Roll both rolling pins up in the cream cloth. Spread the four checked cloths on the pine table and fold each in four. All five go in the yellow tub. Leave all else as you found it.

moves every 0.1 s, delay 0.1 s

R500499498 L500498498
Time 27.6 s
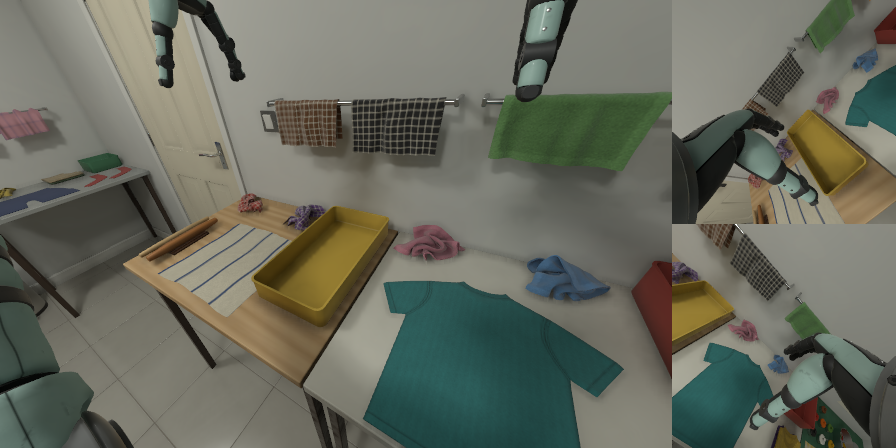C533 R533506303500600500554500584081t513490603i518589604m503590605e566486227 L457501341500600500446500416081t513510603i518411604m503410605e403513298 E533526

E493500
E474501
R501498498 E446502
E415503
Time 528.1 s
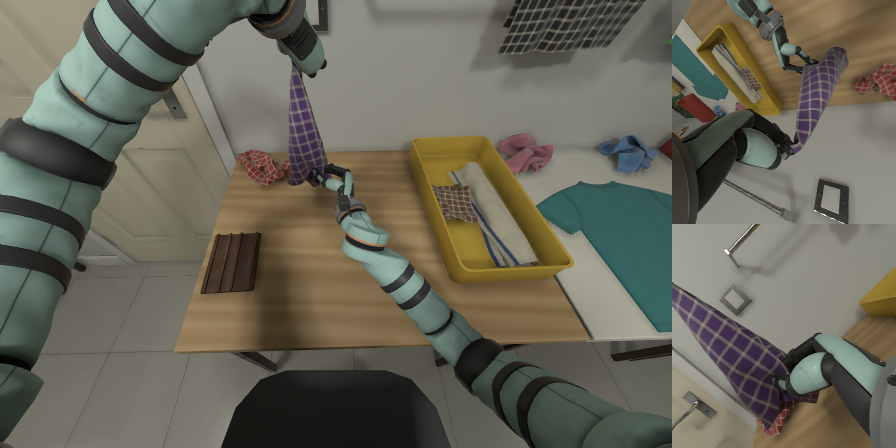C553 R488594355416496554554500584000t513536603i518543605m503544604e560620261 L484538359481527594430429506000t512456600i518453605m504457603e420546306 E500546

R505498499499501496500 L499500500498496494500
R508497500498502495500 L499501500498493491500
R510496501498503493500 L499502500497491490500
R510496501498503492500 L499502500496491490500
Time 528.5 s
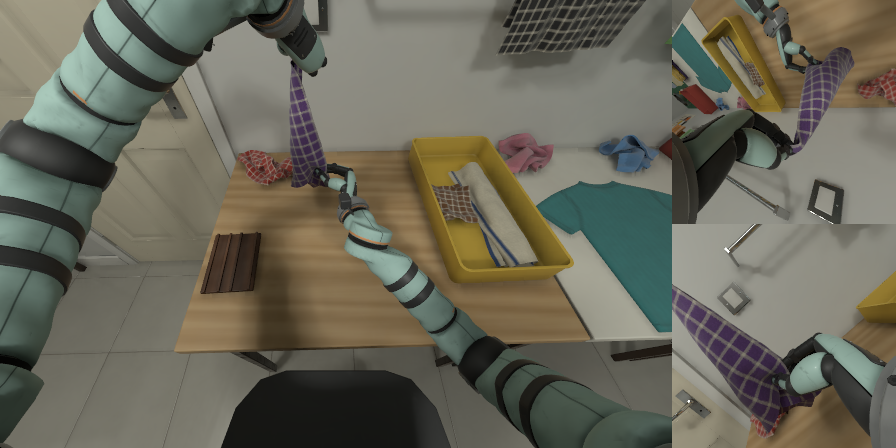C553 R490593355417502556556499583000t513536603i518543605m503544604e562620262 L484538359477531592424435503000t512456600i518453605m504457603e420547306 E500546

R510496501498502492500e511494509 L499502501496492489500
R511496501498502492500e513493510 L499502501496491489500
R511496501497501492500i498479488 L499502501496491489500
R511496501497500493500 L498502501496491489500
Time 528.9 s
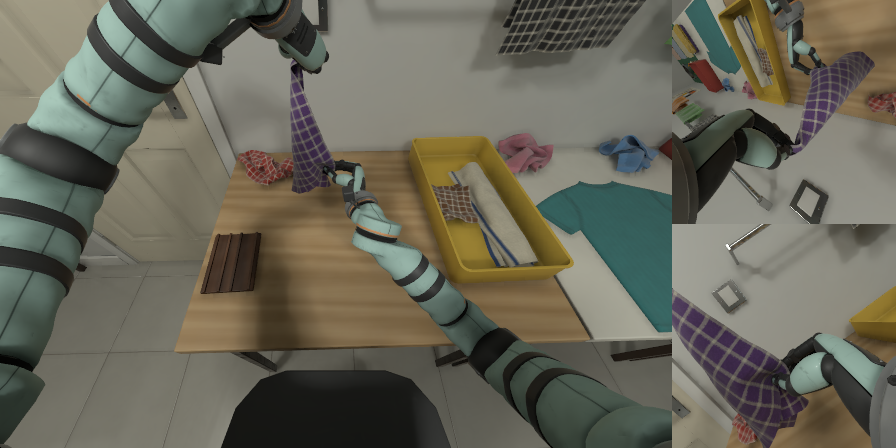C553 R495593356420514558558494581000t513536603i518543605m503543604e567617265 L483540360471541586414449495000t512456600i518453605m504457603e420548306 E500546

R512495501497500492500 L498502501496491489500
R512494501497500492500 L498501500496491489500
R512493501497500492500 L498501500496491489500
R512492502497500492500 L498501501496491489500
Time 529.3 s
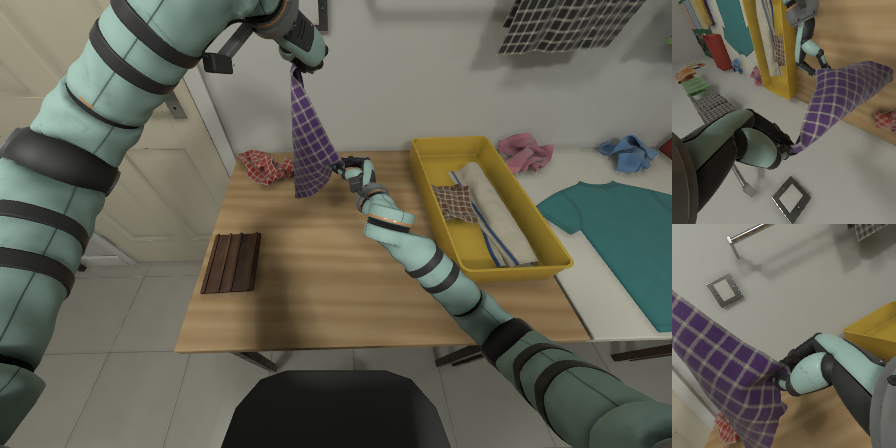C553 R500592357422526557557492581000t513536603i517543605m503543604e572614269 L482542361467552579408463486000t512456600i518453605m504457603e419549306 E500546

R512492502498500492500 L498502501496491489500
R512492501498500492500 L498502501496491489500
R513491501497500491500e512488511 L498502501496491489500
R513491501497499491500e513487512 L498502501495491489500
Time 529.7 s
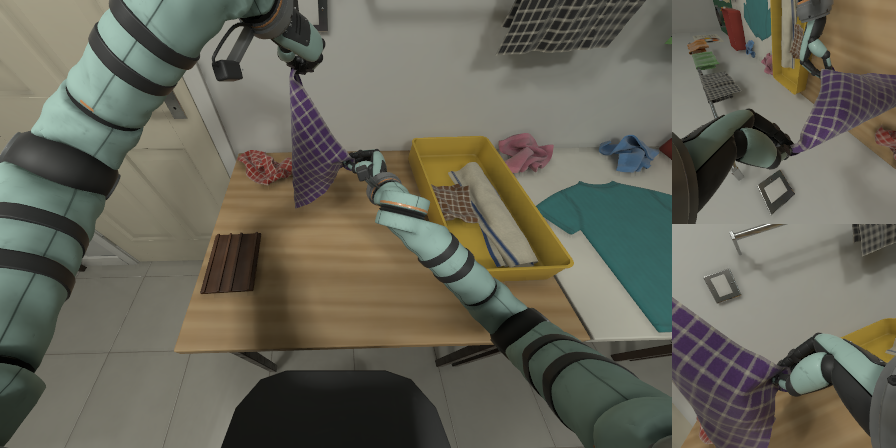C553 R506589358426538556556488582000t513536603i517543605m503544604e576611272 L481544361466563570406478474000t512455600i518453605m504457603e418550305 E500546

R513491502497499492500e512487511 L498501501495491489500
R513490502497498492500 L498501501496491489500
R512488502497497492500 L498502501496491490500
R512489502497498492500 L497502501496491490500
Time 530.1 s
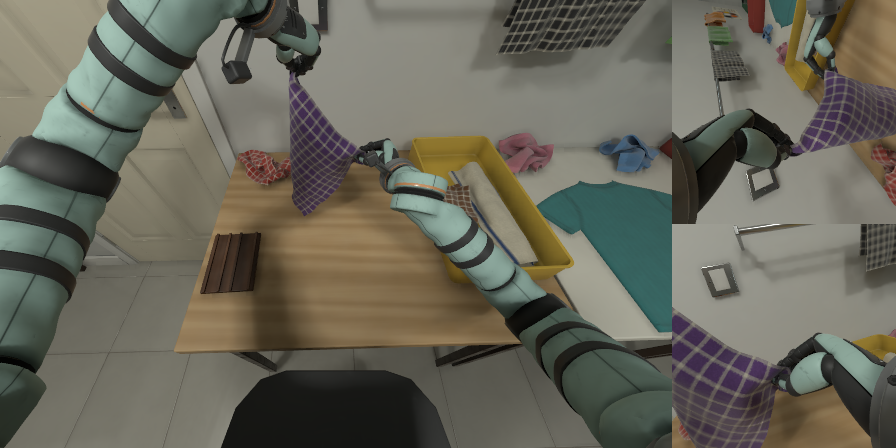C553 R512586359431550553553485584000t513536603i517543605m503544604e582605277 L480546362469573560408492462000t512455600i518454605m504457603e418551305 E500546

R511489502497498492500 L497502501496491489500
R510488502498497492500 L497502501496491489500
R510487502498496492500 L497502501496490489500
R511487502497496492500m502491495 L497502501496490489500e501508500
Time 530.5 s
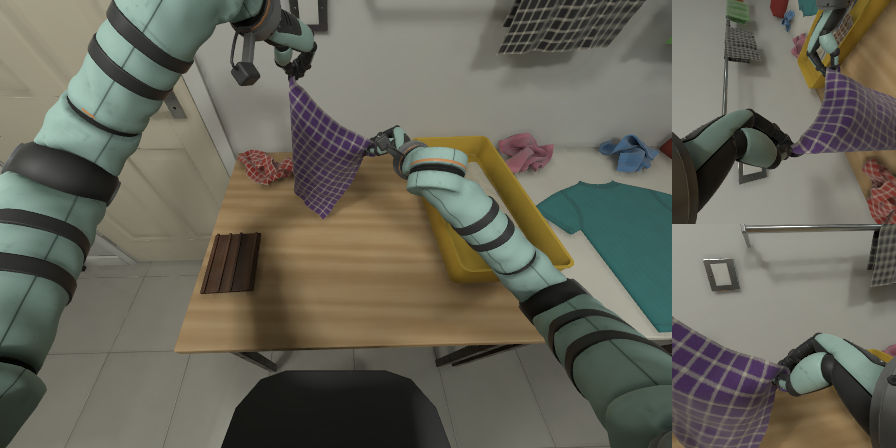C553 R517582360436560548547482586000t513536603i517543605m503544604e586599281 L479548363473582551414503450000t513455600i518454605m504457603e417553305 E500546

R510486502497496492500 L498502501496491490500
R509486502498496492500m501491495 L498502501496491490500
R509486502498496492500t504529483 L497502500496491489500
R507486502498496492500 L496502500496491489500
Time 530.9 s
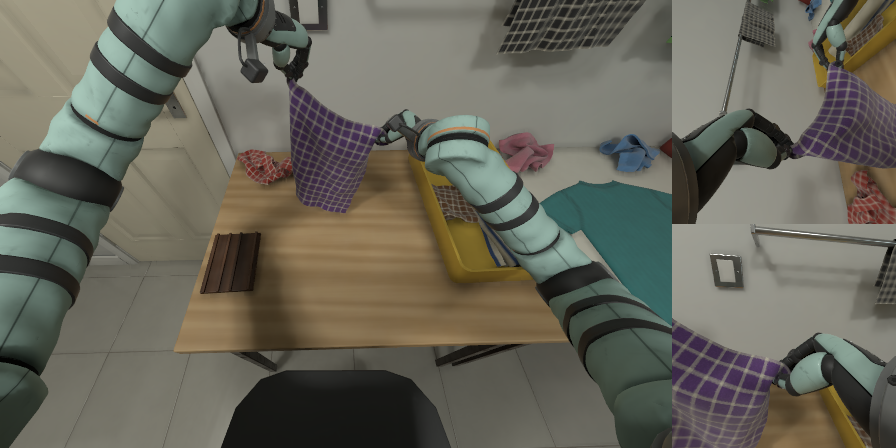C554 R522577361441569541539480590000t514536603i518543605m506544604e590591285 L479549364481589541424513437000t513455600i518454605m504457603e416555304 E500546

R506486502498495492500 L496502501495491489500
R506486502498494492500 L497502501495491489500
R506487503498494492500 L497502501496490490500
R506487502498494492500 L497502501496490490500
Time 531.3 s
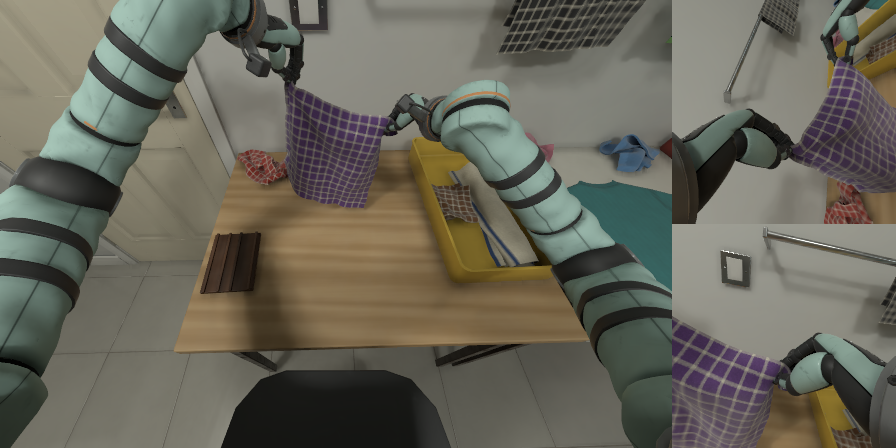C554 R525572362447578534530479593000t513537603i518543605m504544604e593583288 L477551364491594532436520426000t513455600i518454605m504457603e415557304 E500546

R505486502499494492500 L497503501496491489500
R504486502499494492500 L497503500496491489500
R502488502498494492500 L496502500495490490500
R502488502499494492500 L496502501495490490500m500507497
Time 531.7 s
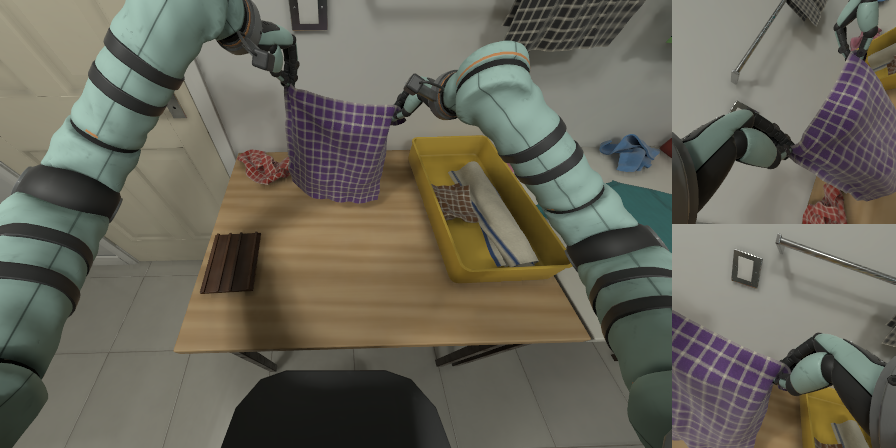C554 R528567363454585528518478596000t513537603i518543605m504544604e594575291 L477553365502597526451523416000t513455600i518454605m504457603e414560303 E500546

R503488502499493492500 L497503501496491489500
R502489502499493493500 L497503501496491489500
R501489501500492493500 L496502500496490490500i498522489
R501489501500492492500 L496503500496490490500
